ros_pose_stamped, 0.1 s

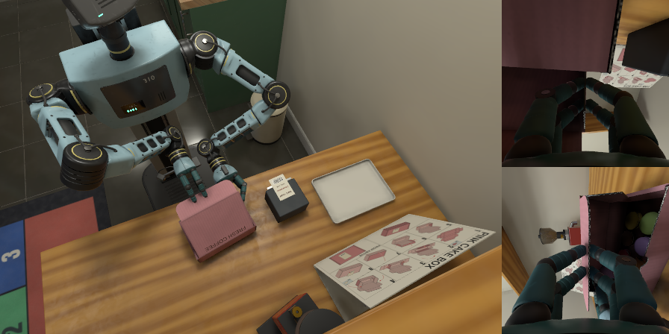R 443 21 958, 97 2 -23, -23 0 -97, 0, tips 18 -5 129, 19 8 131, -19 8 130, -19 -5 129. L 496 138 899, 99 5 -12, -5 100 -6, 0, tips 18 6 131, 19 -7 130, -19 -7 131, -19 6 130. Base. Camera 804 -8 1795, -40 24 -89, 49 87 2
right_pose: {position: {x: 0.4428, y: 0.0209, z: 0.9584}, orientation: {x: -0.559, y: 0.551, z: -0.434, w: 0.442}}
right_gripper: {position: 0.0000}
right_thumb: {thumb_x: 0.0184, thumb_y: -0.0049, thumb_z: 0.1289}
right_index: {index_x: 0.0186, index_y: 0.0079, index_z: 0.1305}
right_middle: {middle_x: -0.0186, middle_y: 0.0081, middle_z: 0.1302}
right_ring: {ring_x: -0.0186, ring_y: -0.0047, ring_z: 0.1295}
left_pose: {position: {x: 0.4957, y: 0.1380, z: 0.8993}, orientation: {x: -0.039, y: 0.746, z: -0.004, w: 0.664}}
left_gripper: {position: 0.0000}
left_thumb: {thumb_x: 0.0184, thumb_y: 0.0061, thumb_z: 0.1307}
left_index: {index_x: 0.0186, index_y: -0.0067, index_z: 0.1304}
left_middle: {middle_x: -0.0186, middle_y: -0.0065, middle_z: 0.1306}
left_ring: {ring_x: -0.0186, ring_y: 0.0063, ring_z: 0.1301}
base: {forward: 0.0000, left: 0.0000, turn_left: 0.000}

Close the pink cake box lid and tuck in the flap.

right_pose: {position: {x: 0.4410, y: 0.0208, z: 0.9639}, orientation: {x: -0.567, y: 0.561, z: -0.424, w: 0.429}}
right_gripper: {position: 0.0001}
right_thumb: {thumb_x: 0.0184, thumb_y: 0.0036, thumb_z: 0.1248}
right_index: {index_x: 0.0186, index_y: -0.0083, index_z: 0.1221}
right_middle: {middle_x: -0.0186, middle_y: -0.0077, middle_z: 0.1221}
right_ring: {ring_x: -0.0186, ring_y: 0.0110, ring_z: 0.1216}
left_pose: {position: {x: 0.4954, y: 0.1379, z: 0.8995}, orientation: {x: -0.039, y: 0.748, z: -0.005, w: 0.662}}
left_thumb: {thumb_x: 0.0184, thumb_y: -0.0047, thumb_z: 0.1262}
left_index: {index_x: 0.0186, index_y: 0.0086, index_z: 0.1221}
left_middle: {middle_x: -0.0186, middle_y: 0.0083, middle_z: 0.1231}
left_ring: {ring_x: -0.0186, ring_y: -0.0048, ring_z: 0.1250}
base: {forward: -0.0003, left: 0.0001, turn_left: -0.001}
